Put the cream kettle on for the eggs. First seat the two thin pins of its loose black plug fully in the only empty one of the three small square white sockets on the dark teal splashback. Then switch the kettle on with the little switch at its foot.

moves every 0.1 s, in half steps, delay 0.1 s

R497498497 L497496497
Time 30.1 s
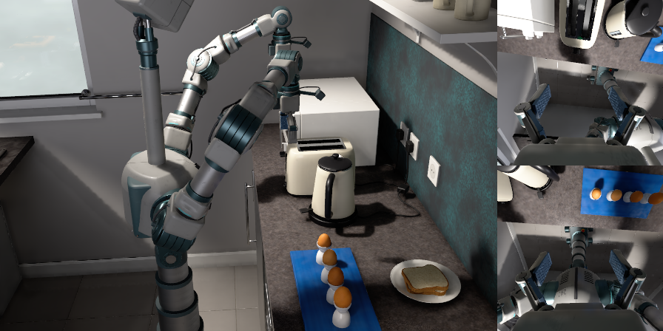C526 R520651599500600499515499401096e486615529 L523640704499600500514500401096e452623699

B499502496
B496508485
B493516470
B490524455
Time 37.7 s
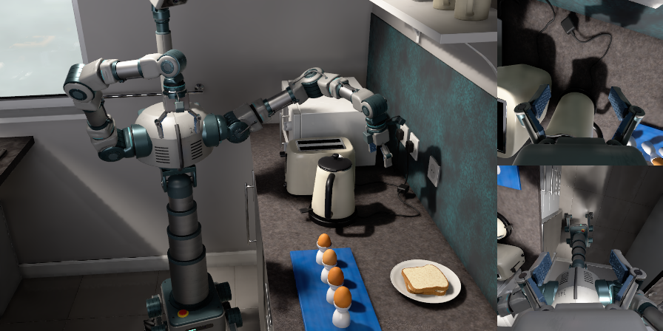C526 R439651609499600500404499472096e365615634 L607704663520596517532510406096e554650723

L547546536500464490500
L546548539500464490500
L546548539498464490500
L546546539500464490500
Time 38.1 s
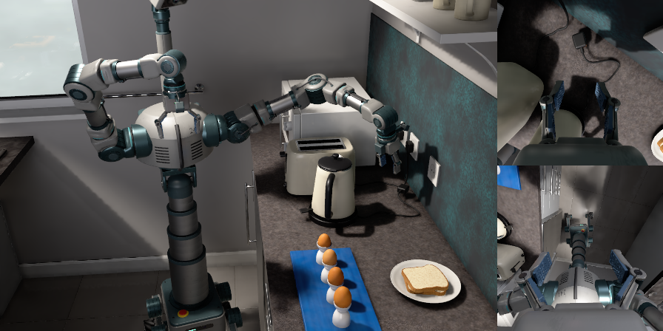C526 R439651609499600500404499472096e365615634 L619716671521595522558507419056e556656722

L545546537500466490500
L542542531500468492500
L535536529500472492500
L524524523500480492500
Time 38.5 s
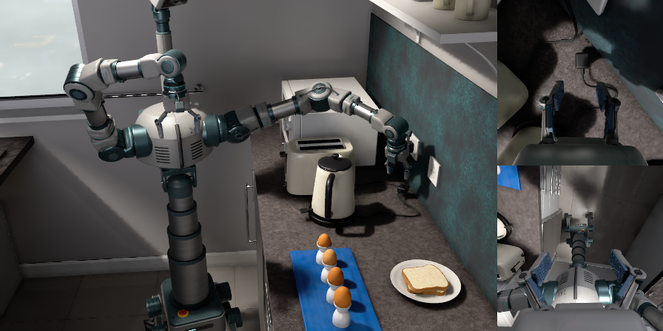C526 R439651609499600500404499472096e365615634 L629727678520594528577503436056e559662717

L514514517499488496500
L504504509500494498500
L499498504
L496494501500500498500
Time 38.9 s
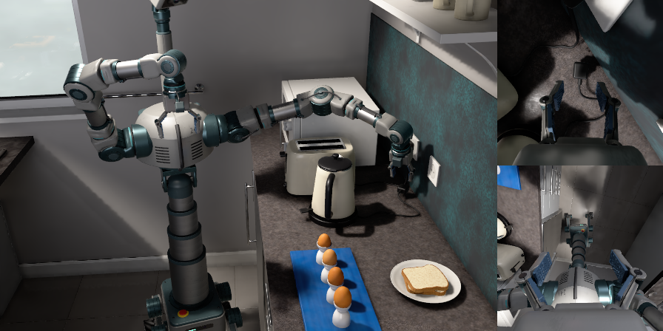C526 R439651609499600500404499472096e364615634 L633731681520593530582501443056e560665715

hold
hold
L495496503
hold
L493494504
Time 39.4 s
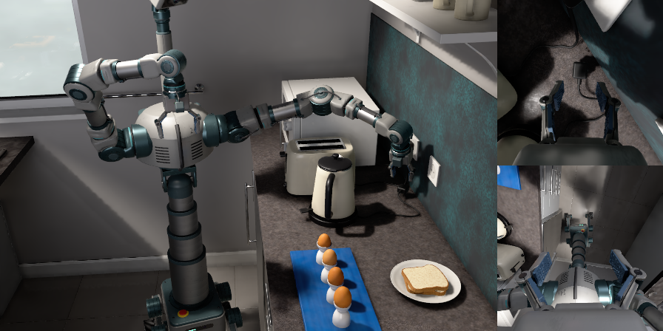C526 R439651609499600500404499472096e364615634 L633730681520593529582500443056e560665715

L491492504
hold
hold
L495496503
hold
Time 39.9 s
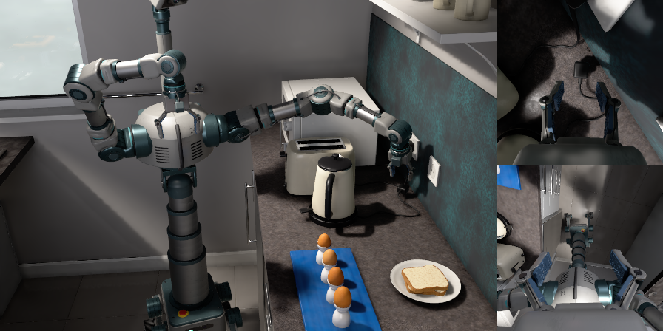C526 R439651609499600500404499472096e364615634 L632730681520593529582500443056e560664715

hold
L500508508500502500500
L506524517500506500500
L512538524500510500500
L512546526500510498500
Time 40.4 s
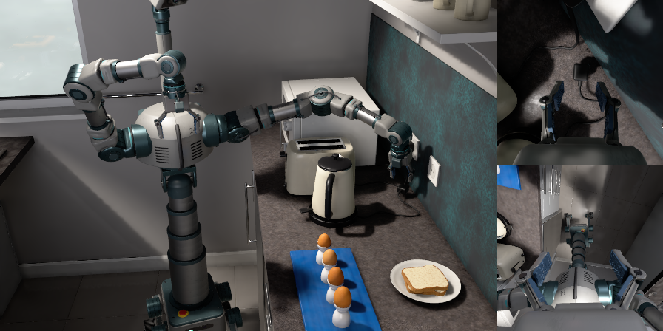C526 R439651609499600500404499472096e365615634 L634733682521593529581500441056e560666716

L509546522500506498500
L508540519500504500497
L505530513500502500497
L500518510
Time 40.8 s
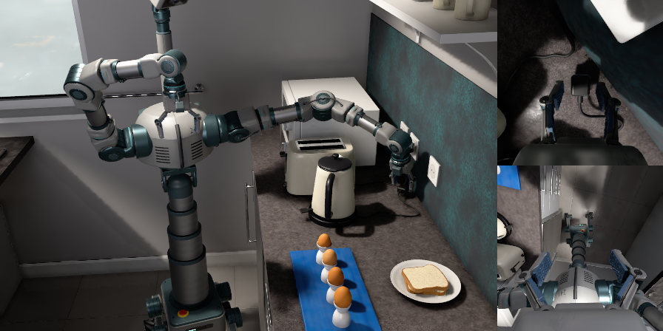C526 R439651609499600500404499472096e365615634 L637744687522593528578500437054e561672717

L497506507
hold
L495494503
L495494503500500498491
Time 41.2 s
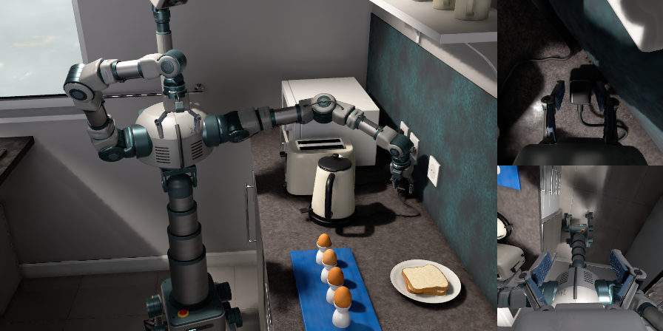C526 R439651609499600500404499472096e364615634 L638747688522593528578500437053e562673717

hold
L495496503500500500500
L493496504500500500476
hold
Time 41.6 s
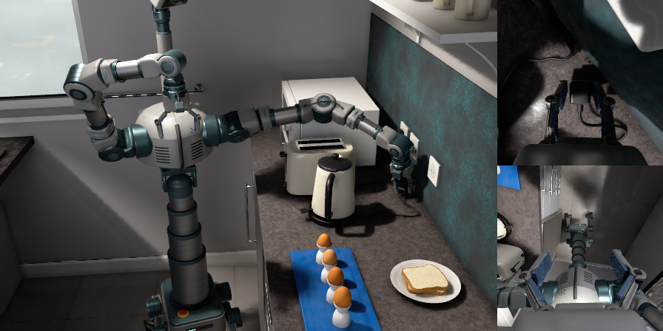C526 R439651609499600500404499472096e364615633 L638747688523593528578500437044e562673717

hold
hold
hold
L495496503
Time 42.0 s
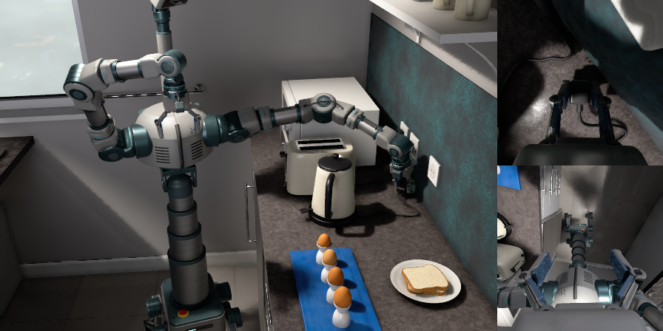C526 R439651609499600500404499472096e364615633 L638747688523593528578500437035e562673717

L495500503
hold
hold
hold
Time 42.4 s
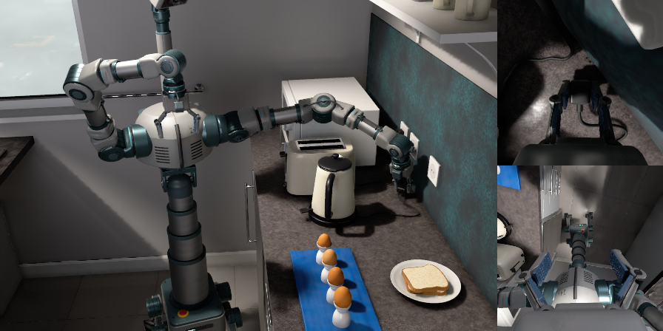C526 R439651609499600500404499472096e364615633 L638747688523593528578500437035e562673717

L487494497507498496500
L475488491514494491500
L468486487519492485500e496468464
L465488483523490484500e493470450
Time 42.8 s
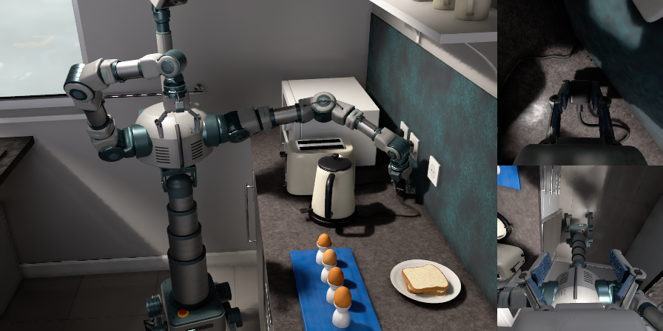C526 R439651609499600500404499472096e365615633 L636747687526591534579500439035e561671716

L465494483523492484500e494482448
L470500486520494487500e495492452
L475504491514494491500e496498456
L482504494508496492500
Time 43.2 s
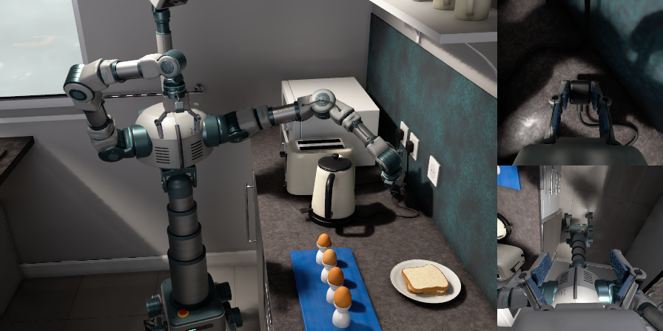C526 R439651609499600500404499472096e365615634 L629747683533580550583501444035e560666706

L489502498505498495500
hold
hold
hold
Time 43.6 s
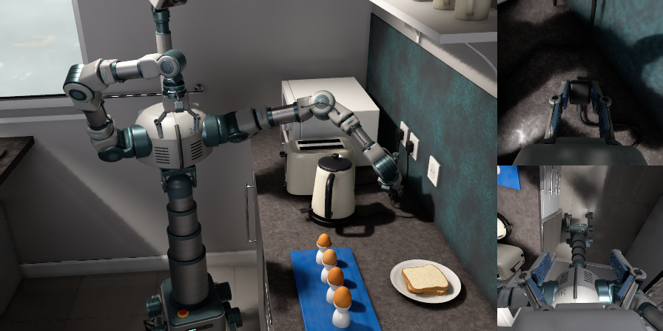C526 R439651609499600500404499472096e365615634 L627748682536576555584500445035e559665702

L499500502499500502515
hold
hold
hold
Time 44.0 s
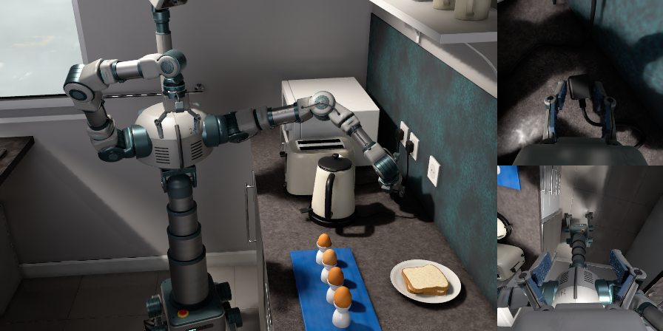C526 R439651609499600500404499472096e365615634 L628748682535576554584501445050e559666702

L495490503496500501514
L495480503489500505500
L496472501482500510500
L496468501477500516500
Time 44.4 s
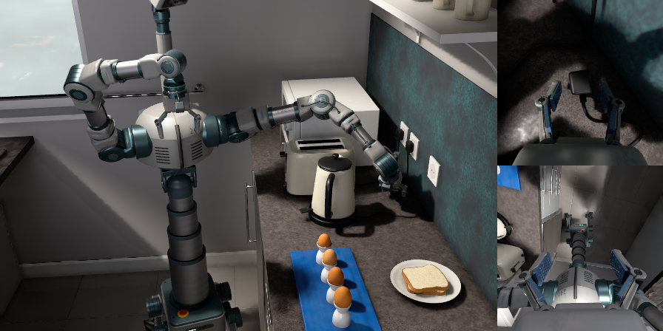C526 R439651609499600500404499472096e365615634 L627747682533579551584500445064e559665705

L494466501475500518500
L494468501473500517500
L496472501473500517500
L494474501473500518500
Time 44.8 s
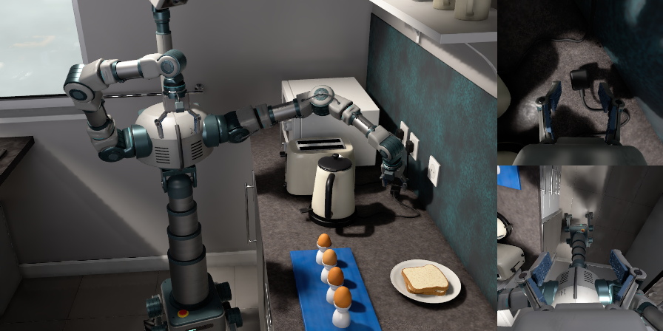C526 R439651609499600500404499472096e365615634 L627740681523591535584500445064e560665716

L494474499473500517500
L494476499475500516500
L494478501475498516500
L494480501477498516500
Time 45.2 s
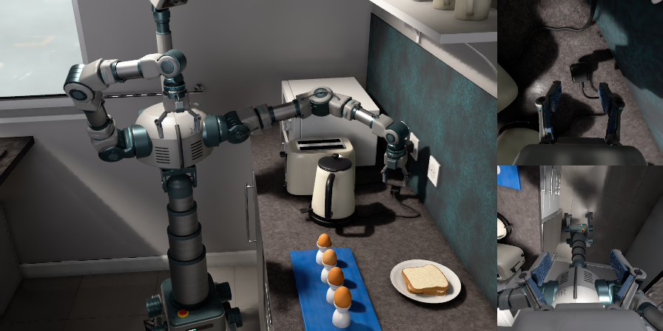C526 R439651609499600500404499472096e365615634 L627736681510598515584500445064e560669723

L492484502482500512500
L493488504486500509500
L493492504491500506500
L495492503
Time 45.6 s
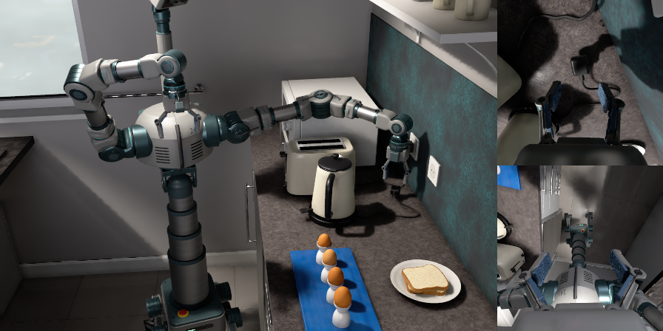C526 R439651609499600500404499472096e365615633 L627733681500600500584500446064e560673726

hold
hold
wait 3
L493496504
hold
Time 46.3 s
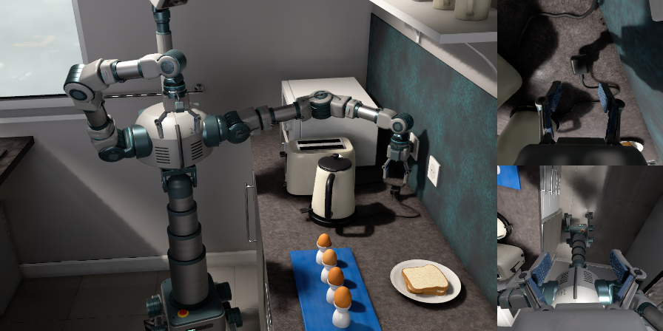C526 R439651609499600500404499472096e365615633 L627732680499600499584500445064e561673726

hold
L497508513500492500500
L501520520500482498500
L505530523501476498500
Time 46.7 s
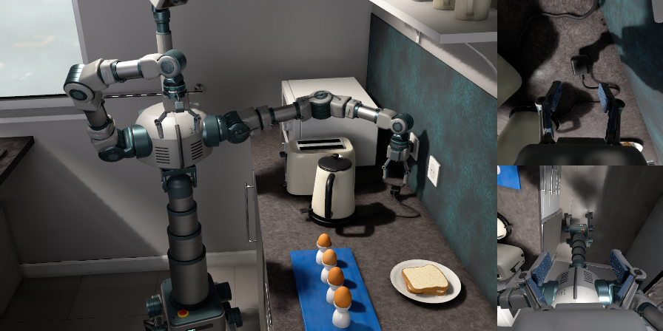C526 R439651609499600500404499472096e365615634 L627733681499600499585501447064e561674726

L506534525501476498500
L503538520501482498500
L498536511500492498490e505516495
L493528506500498500500
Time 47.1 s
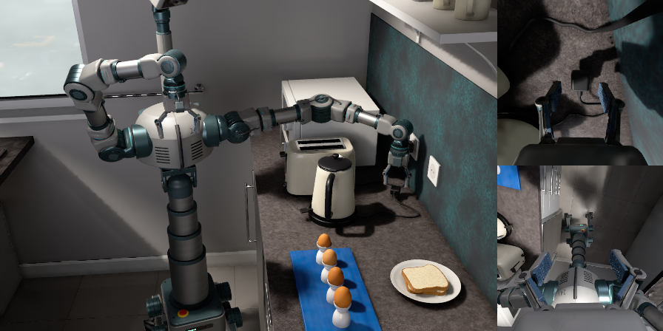C526 R439651609499600500404499472096e365615633 L630742685500600500593500462064e561678727

L493518504
L493508504
hold
hold
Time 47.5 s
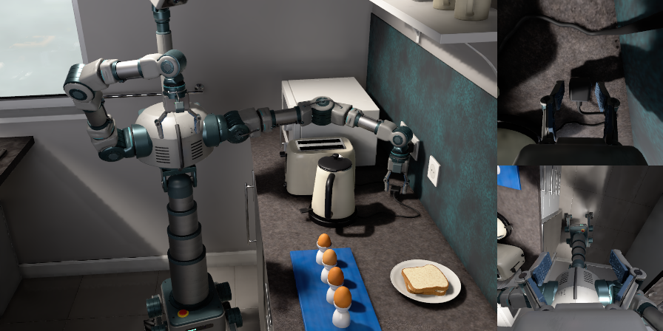C526 R439651609499600500404499472096e364615633 L630747685500600500593500463054e561680726

L491494506500500500490
hold
L493496504
hold
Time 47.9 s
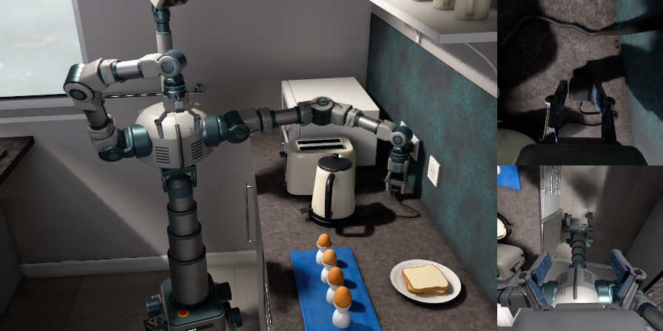C526 R439651609499600500404499472096e364615633 L630747686500600500593500463044e561680727

hold
hold
L493494504500500498476
hold
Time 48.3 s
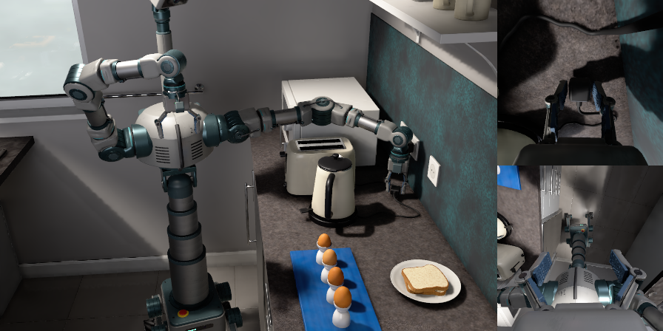C526 R439651609499600500404499472096e364615633 L630747685500600500593500463044e561680726

hold
hold
hold
hold
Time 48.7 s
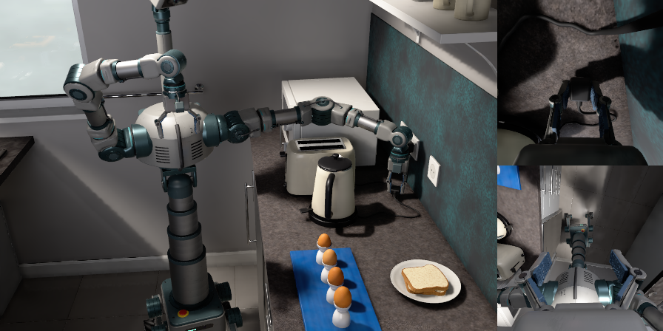C526 R439651609499600500404499472096e364615633 L630747685501600500593500463035e561680727

L491496506
L491498504
hold
L493500504
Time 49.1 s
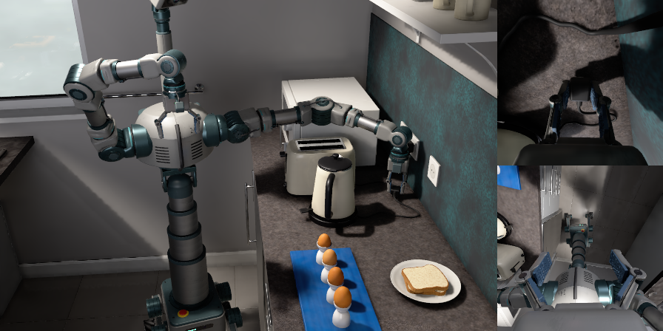C526 R439651609499600500404499472096e364615633 L630747685501600500593499463035e561680727

hold
hold
hold
L488494501500488500500
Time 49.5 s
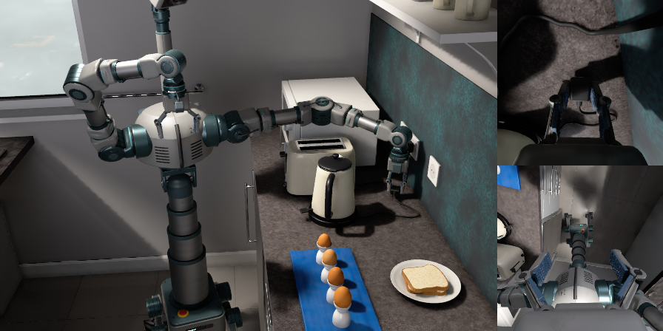C526 R439651609499600500404499472096e365615633 L630747685501600500593499463035e561680727

L480490494500478500500
L475486489500470500500
L473484488500466500500
L473488488498464500500
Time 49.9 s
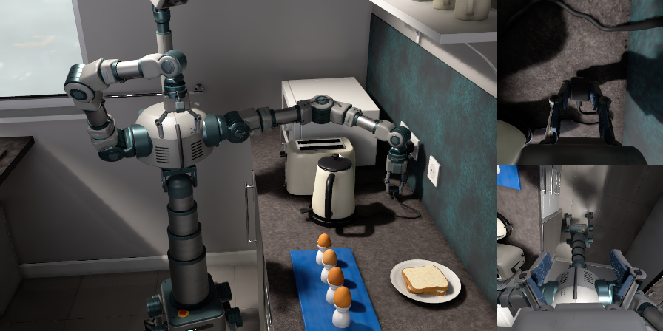C526 R439651609499600500404499472096e365615633 L627746683500600501598500481035e561678728

L473494488498464500500
L475500489500466502500
L477502491500468500500e503494493
L480504492500474500500
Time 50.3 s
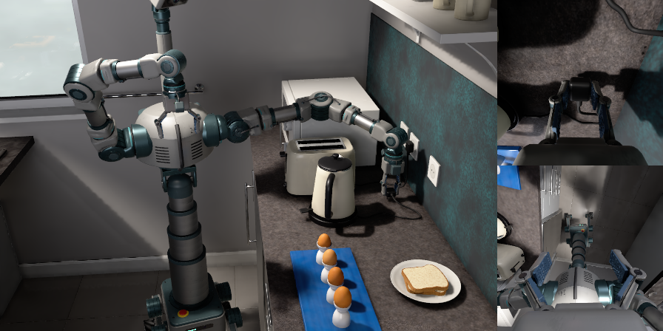C526 R439651609499600500404499472096e364615633 L623746680500600500600500507035e561675728

L482502494500482500500
L487500499500490500500
L492498502500496500521
hold
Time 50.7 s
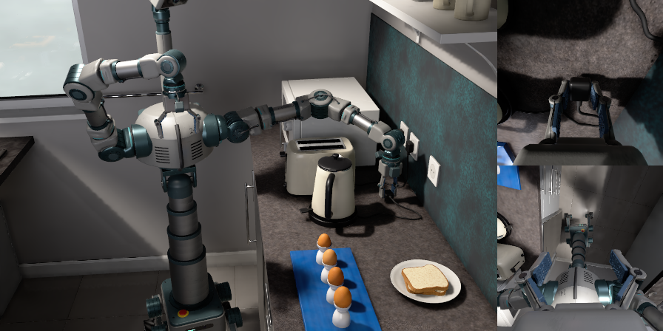C526 R439651609499600500404499472096e365615633 L620747678500600501598500520035e560673728

L497498505
hold
hold
hold
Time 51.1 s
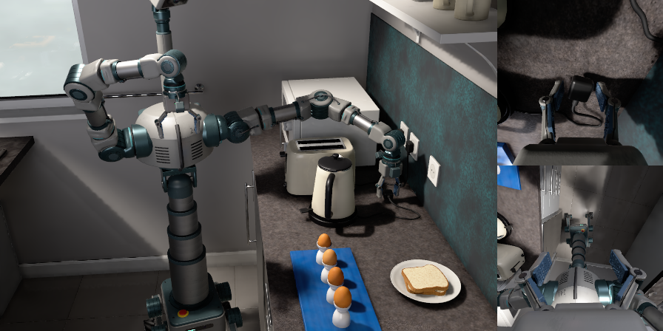C526 R439651609499600500404499472096e365615633 L621748679500600501598500520056e560674728

hold
hold
L497496503
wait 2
L494494501
hold
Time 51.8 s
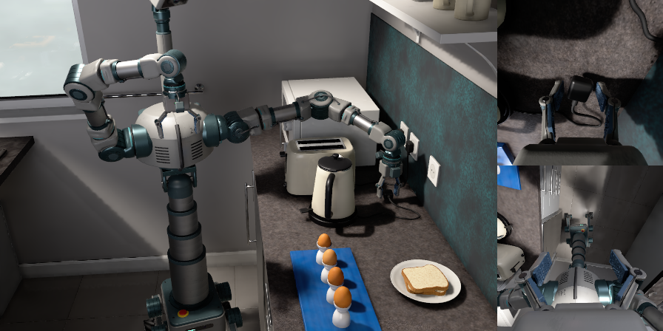C526 R439651609499600500404499472096e365615633 L621748679500600501598500520056e560674728

L495494503498502499500
L495494503491504498500
L495494503483506498500
L495492503477508497500
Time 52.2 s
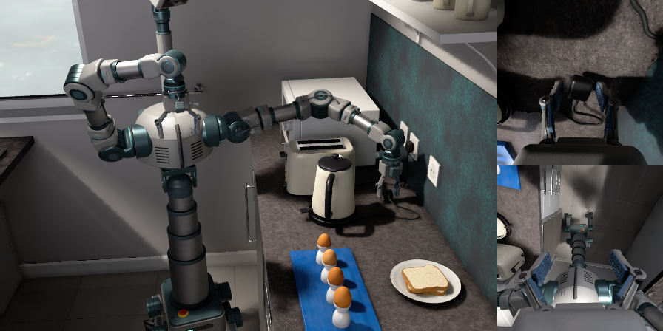C526 R439651609499600500404499472096e365615633 L621747678500600498598500518056e560673729

L495492503472510496500
L495492503472510496500
L495492505472510496500
L497492505472510496500
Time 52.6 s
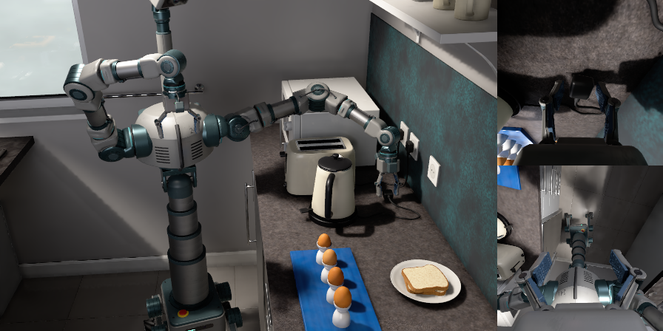C526 R439651609499600500404499472096e365615633 L620747679502598479599501512056e557668735

L497492505472508496496
L497494503477508497500
L497494503483506498500
hold
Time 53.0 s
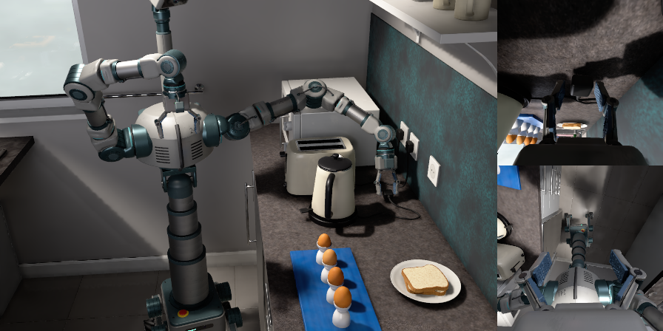C526 R439651609499600500404499472096e365615633 L620746680502591459600500505052e555667741

hold
hold
L498496500500500500492
hold
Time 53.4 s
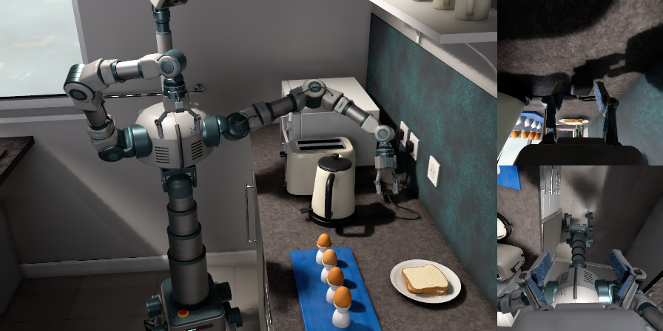C526 R439651609499600500404499472096e365615633 L620746680502590456600499504052e555667742

hold
hold
L496496501500500500476
hold
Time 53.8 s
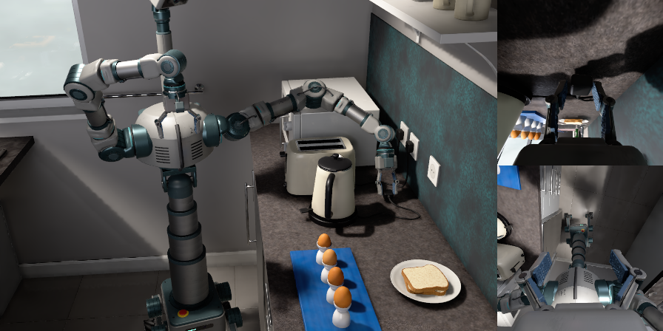C526 R439651609499600500404499472096e365615633 L620746680502590456600499504041e555668742

hold
hold
hold
L496498501
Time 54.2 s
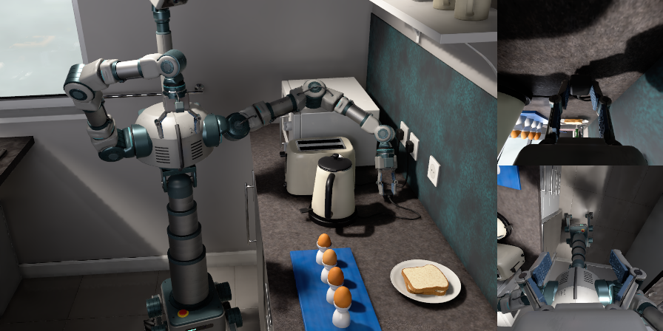C526 R439651609499600500404499472096e365615633 L620746680502590456600499504035e555668742

L496500501
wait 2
L496478501
L498456500501502498500
L501450496508506490500
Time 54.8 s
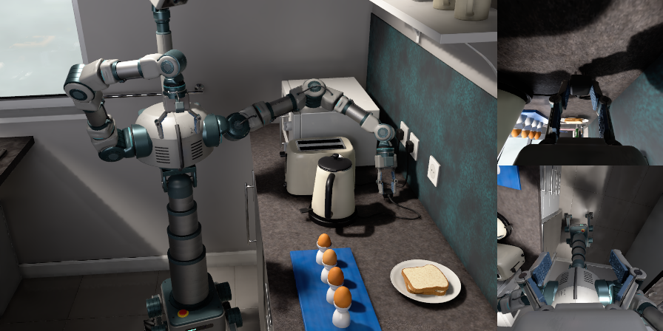C526 R439651609499600500404499472096e365615633 L620743680502590456600499504035e555667743

L502460489514512482500
L505468485519516477500
L507474484521516475500
L505478485519518475500
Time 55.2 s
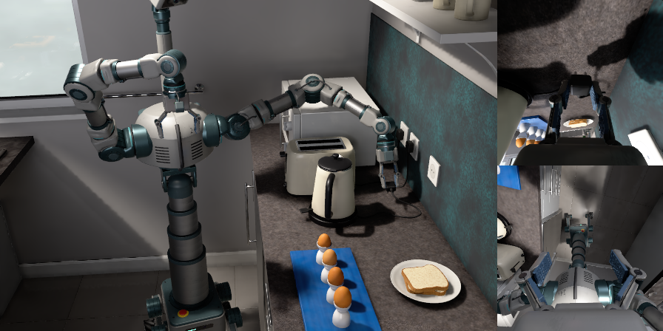C526 R439651609499600500404499472096e365615633 L622736677511594467599486493035e554662741

L505478485519520477500
L505478485520520479500
L505480487520520479500
L505480487521520477500
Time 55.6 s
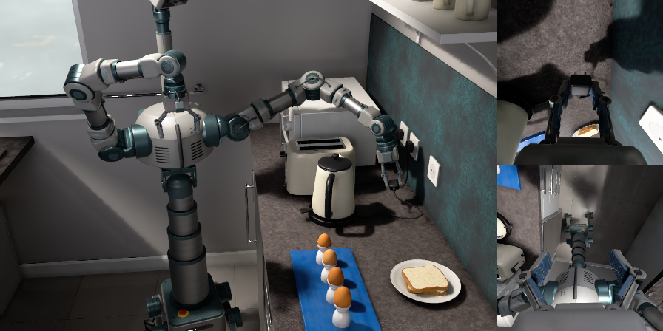C526 R439651609499600500404499472096e365615633 L623732673523595479593472475035e554657737

L505478485522522479500e501480467
L505478485520522481500
L505478487520522481500
L505478487520522481500
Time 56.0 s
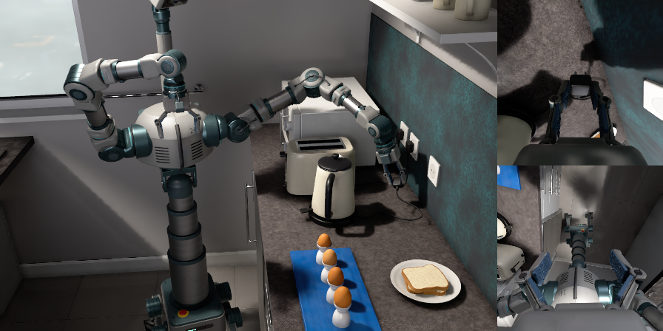C526 R439651609499600500404499472096e365615633 L625729669536593490582464455035e553652730

L503478487520522481500
L503478485522524481500
L505478485522524481500
L505478485520522481500
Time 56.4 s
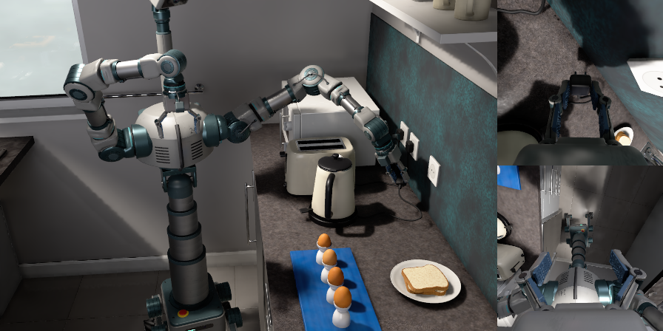C526 R439651609499600500404499472096e365615634 L627725666548588498566463435035e552648725

L505478485520522481500
L505478485522522481500
L503478487522522481500
L503476485522522481500e489482463
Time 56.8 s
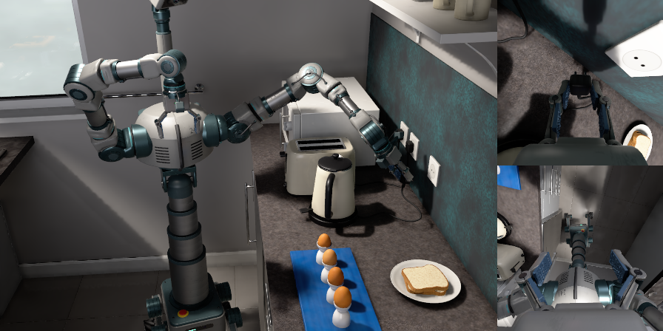C526 R439651609499600500404499472096e365615634 L629721662560580503548467419035e551644718

L505478485522522479500e489482461
L505478485522522479500e491486463
L505476485522520479500
L505476485522520479500
